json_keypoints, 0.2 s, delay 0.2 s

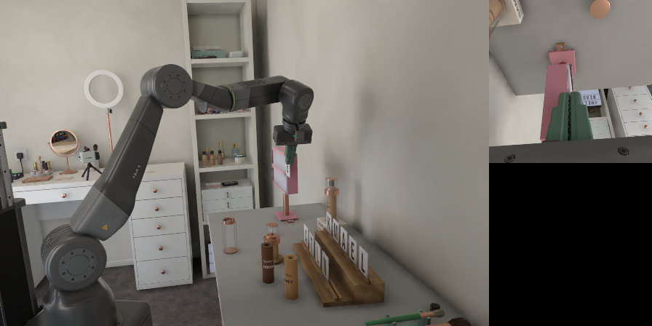R 524 471 247, -13 42 -90, -96 -29 0, 1. Base. Camera 552 -657 457, -15 97 -19, 99 14 -5
{"arm": {"points": [539.5, 419.9, 354.8, 534.2, 473.6, 247.1, 514.4, 467.7, 247.1]}, "base": [0.0, 0.0, 0.000]}

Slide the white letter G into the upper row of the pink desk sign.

{"arm": {"points": [536.1, 430.4, 354.6, 530.5, 484.2, 247.0, 511.3, 478.4, 247.0]}, "base": [-0.1, -0.2, 0.000]}
